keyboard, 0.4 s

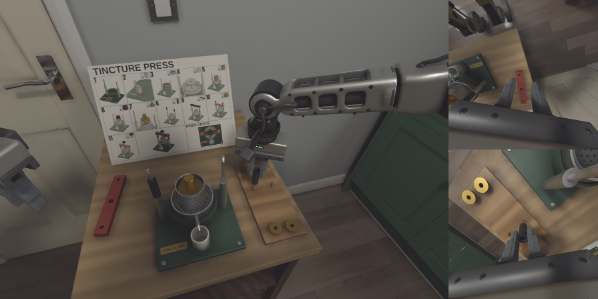R 84 423 374, 0 100 0, -97 0 26, 17. L -319 300 203, 0 100 0, -97 0 26, 30. Base. Camera 1317, 0 68 73, 100 0 0

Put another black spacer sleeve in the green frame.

R> r87 x7
